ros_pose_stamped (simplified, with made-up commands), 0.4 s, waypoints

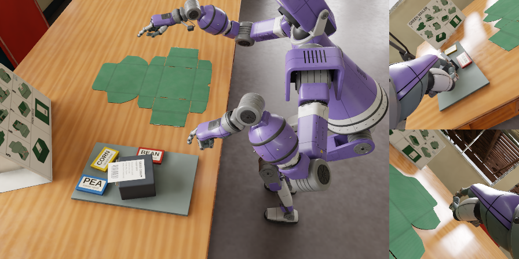R 735 -207 864, 48 -2 -88, 82 35 45, 0, tips 33 78 95, 29 110 121, 5 40 64, -10 38 59. L 399 431 906, 0 0 -100, -100 0 0, 0, tips 33 -78 95, 29 -110 121, 5 -40 64, -10 -38 59. Base. Camera 350 1133 1737, 9 -68 -73, -99 -15 2
right_pose: {position: {x: 0.7352, y: -0.2072, z: 0.8637}, orientation: {x: 0.555, y: 0.793, z: 0.135, w: 0.209}}
right_gripper: {position: 0.0000}
right_thumb: {thumb_x: 0.0330, thumb_y: 0.0777, thumb_z: 0.0948}
right_index: {index_x: 0.0292, index_y: 0.1098, index_z: 0.1214}
right_middle: {middle_x: 0.0054, middle_y: 0.0403, middle_z: 0.0642}
right_ring: {ring_x: -0.0101, ring_y: 0.0378, ring_z: 0.0588}
left_pose: {position: {x: 0.3995, y: 0.4309, z: 0.9056}, orientation: {x: 0.707, y: -0.707, z: -0.001, w: 0.001}}
left_gripper: {position: 0.0000}
left_thumb: {thumb_x: 0.0327, thumb_y: -0.0784, thumb_z: 0.0947}
left_index: {index_x: 0.0291, index_y: -0.1096, index_z: 0.1211}
left_middle: {middle_x: 0.0055, middle_y: -0.0404, middle_z: 0.0637}
left_ring: {ring_x: -0.0102, ring_y: -0.0378, ring_z: 0.0588}
base: {forward: 0.0000, left: 0.0000, turn_left: 0.000}

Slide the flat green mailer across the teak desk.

right_pose: {position: {x: 0.7118, y: -0.2119, z: 0.8426}, orientation: {x: 0.600, y: 0.782, z: 0.130, w: 0.106}}
right_thumb: {thumb_x: 0.0328, thumb_y: 0.0783, thumb_z: 0.0949}
right_middle: {middle_x: 0.0054, middle_y: 0.0404, middle_z: 0.0642}
right_ring: {ring_x: -0.0101, ring_y: 0.0378, ring_z: 0.0587}
left_pose: {position: {x: 0.3995, y: 0.4309, z: 0.9056}, orientation: {x: 0.707, y: -0.707, z: 0.000, w: 0.000}}
left_thumb: {thumb_x: 0.0327, thumb_y: -0.0782, thumb_z: 0.0952}
left_index: {index_x: 0.0291, index_y: -0.1094, index_z: 0.1211}
left_middle: {middle_x: 0.0054, middle_y: -0.0404, middle_z: 0.0636}
left_ring: {ring_x: -0.0102, ring_y: -0.0378, ring_z: 0.0587}
